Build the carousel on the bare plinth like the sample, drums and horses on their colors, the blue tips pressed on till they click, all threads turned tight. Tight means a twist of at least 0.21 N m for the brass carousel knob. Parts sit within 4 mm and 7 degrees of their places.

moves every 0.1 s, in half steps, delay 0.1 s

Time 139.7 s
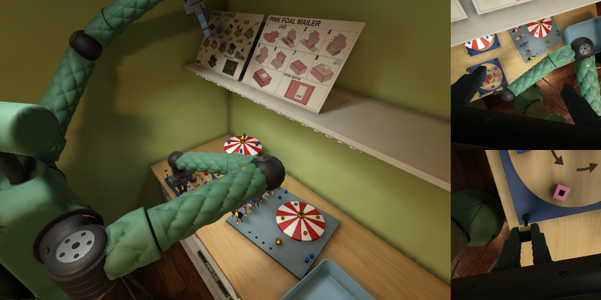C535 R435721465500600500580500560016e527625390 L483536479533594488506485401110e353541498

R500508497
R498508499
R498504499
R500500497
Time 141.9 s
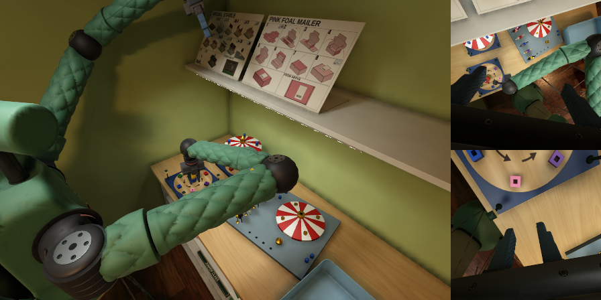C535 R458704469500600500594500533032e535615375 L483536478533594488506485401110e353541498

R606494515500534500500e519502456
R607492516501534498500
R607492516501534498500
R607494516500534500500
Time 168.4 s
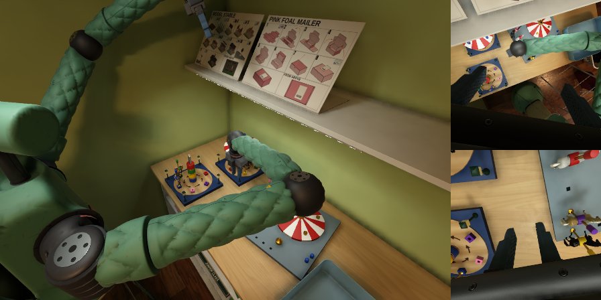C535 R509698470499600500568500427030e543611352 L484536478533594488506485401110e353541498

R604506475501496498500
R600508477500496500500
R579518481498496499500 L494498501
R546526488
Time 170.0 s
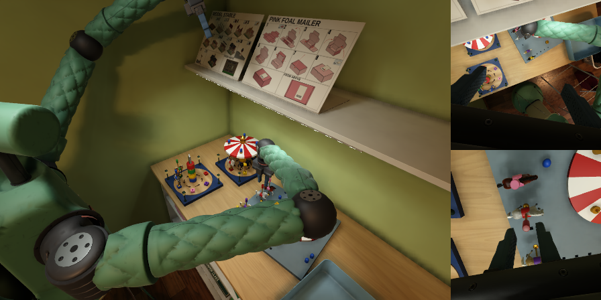C535 R539705463500600500571500430030e546615341 L484536478533594488506485401110e353542498

R498516499
R498534499
R498536499
R497526500
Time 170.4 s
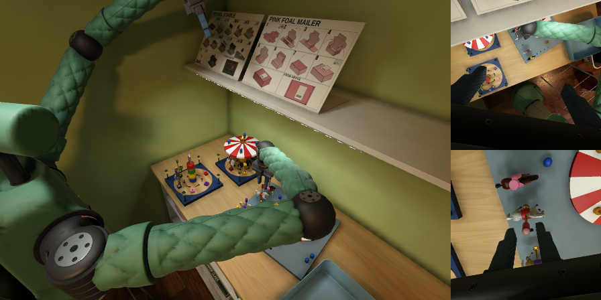C535 R539709463500600500571500430030e546617341 L484536478533594488506485401110e353542498

R497512500
hold
R497496498
R497496498501500498470
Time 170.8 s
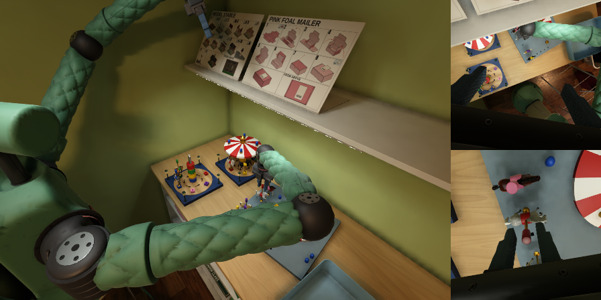C535 R540713463500600500571500430030e546619342 L484536478533594488506485401110e353542498

hold
hold
hold
hold
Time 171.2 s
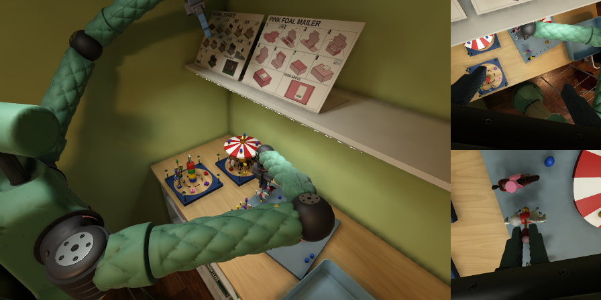C535 R540713463500600500571500430011e546619341 L484536478533594488506485401110e353542498

hold
R497488500
R497470500
R494454501500492500500
R489446504500478500500
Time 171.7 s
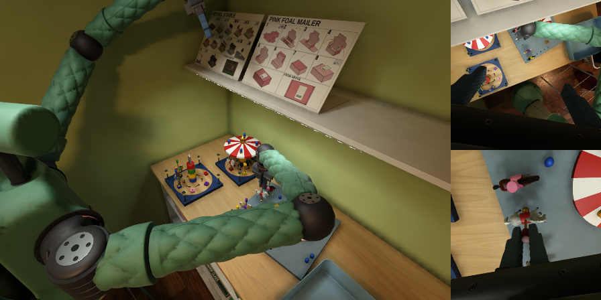C535 R540709463500600500572500430011e546617341 L484536478533594488506485401110e353542498

R484446508500468500500
R476450514500464500500e495488526
R469458519500462500500e493488535
R464468523500460500500e492494539
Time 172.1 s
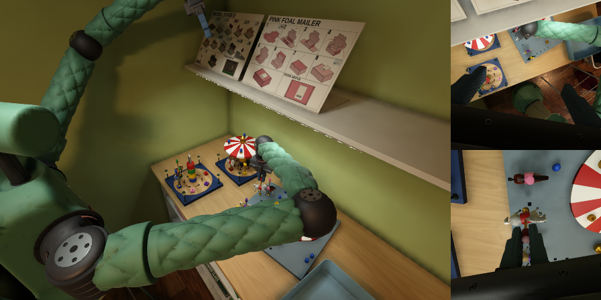C535 R537700465500600501585500447011e546614341 L484536478533594488506485401110e353541498

R460476525500460500500e491500544
R458480528500462500500
R455486528500462500500
R455488528500462500500
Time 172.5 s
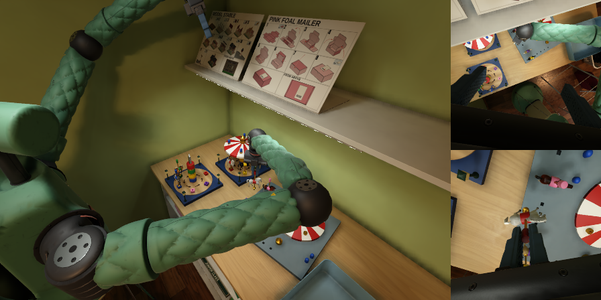C535 R528695471500600500597500477011e544611349 L484536478533594488506485401110e353541498

R455488528500462500500
R455488528500462500500
R455490528500460500500
R455488528500460500500
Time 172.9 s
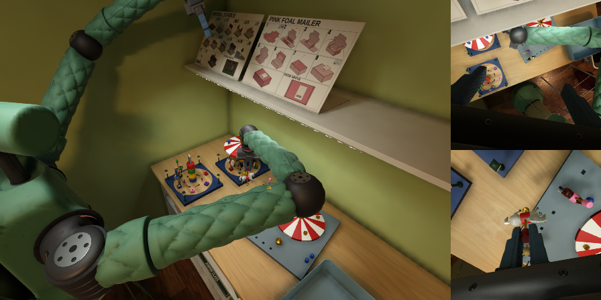C535 R519693478500600500600500507011e542611356 L484536478533594488506485401110e353541498

R455488528500462500500
R455488528501462498500e483502550
R456488529501462498500e483500548
R456488529500462500500
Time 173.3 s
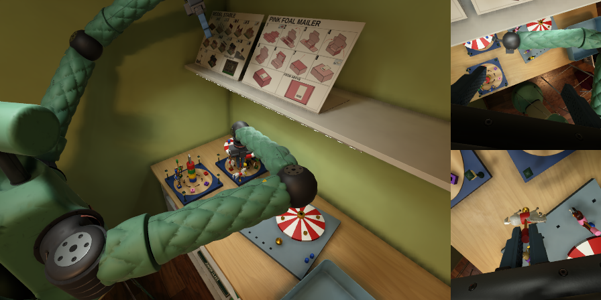C535 R510692483500600500595500532011e540611362 L484536478533594488506485401110e353541498

R455488528500462500500
R456488526500462500500
R456488526500462500500
R458490528500462500500
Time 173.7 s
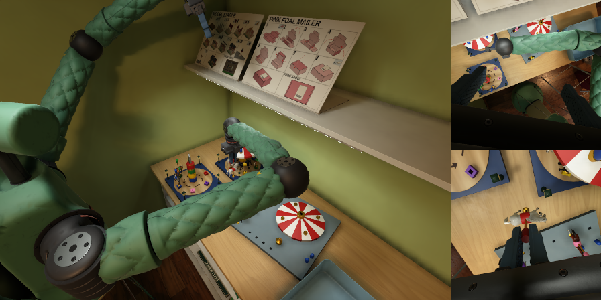C535 R501690489500600500581500558011e537610370 L483536478533594488506485401110e353541498

R458488528500462500500
R455488528500460500500
R455490528501460498500
R455490528501460498500e476504547
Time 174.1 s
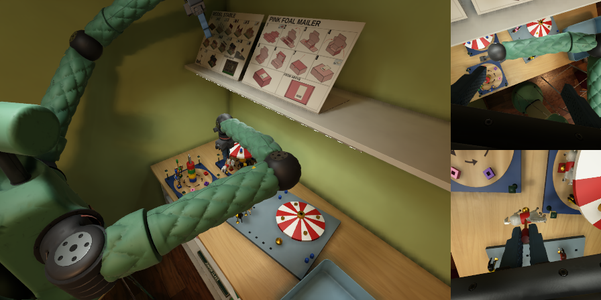C535 R491688497500600500557500582011e532611380 L483536478533594488506485401110e353541498

R456488526500462500500
R456488526500462500500
R456490526500462500500
R458488528500462500500
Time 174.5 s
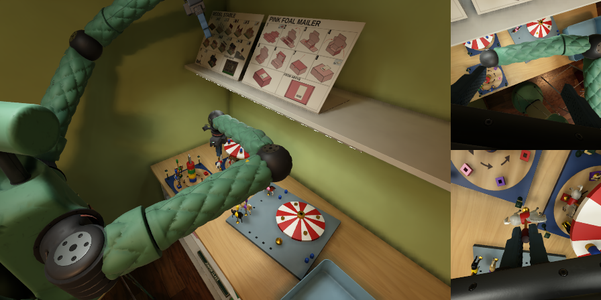C535 R483686502500600500535500594011e529610386 L483536478533594488506485401110e353541498

R458488528502462501500
R456490526502462501500
R456496526500460500500
R457502525501460498500
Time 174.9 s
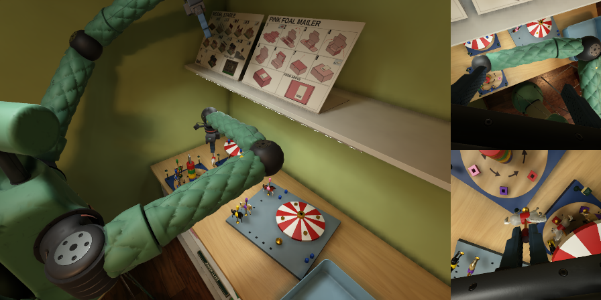C535 R472684509500600500503500600011e523611395 L483536479533594488506485401110e353541498

R459508526501462498500
R463516524500462500500
R465526521500460500500
R473536514500462500500
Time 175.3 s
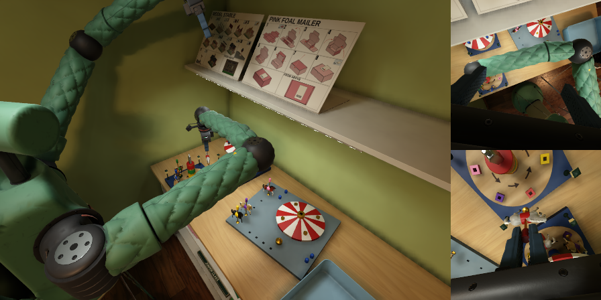C535 R465687515500600500476500597011e519613401 L483536479533594488506485401110e353541498

R481542508500462500500e480534528
R489544504502462501500e485536522
R493542502502468501500
R497542498500480500500
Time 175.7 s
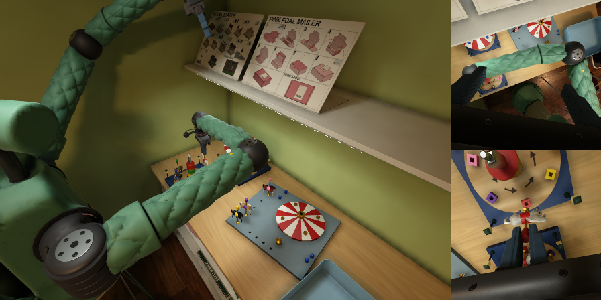C535 R460697518500600500447500585011e516620406 L483536479533594488506485401110e353541498

R500528497501490498500
R500512497
hold
hold
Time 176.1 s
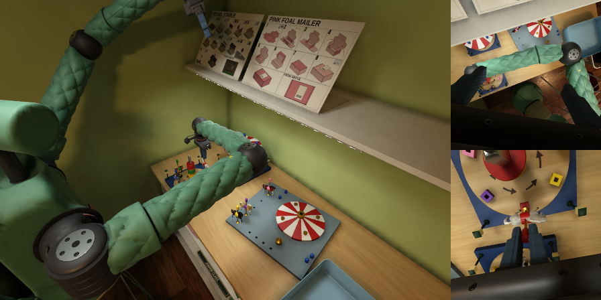C535 R460703518500600501441500581011e515622406 L483536479533594488506485401110e352541498

hold
hold
R504496495
R505496494
hold
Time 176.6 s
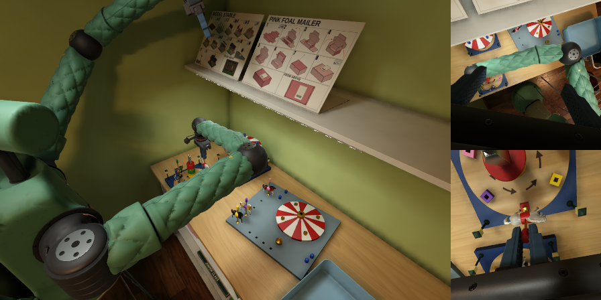C535 R460703518500600501441500581011e515622406 L483536479533594488506485401110e352541498

hold
hold
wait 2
R498500499
R497504498
